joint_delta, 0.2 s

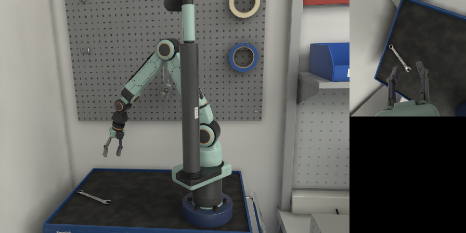R joints -31 18 -4 123 0 19 -146, 338 173 1134, 31 14 -94, -8 -98 -18, 42. Camera -715 676 1556, 77 -59 -25, -62 -79 -3

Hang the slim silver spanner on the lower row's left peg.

R458646516390523517446500
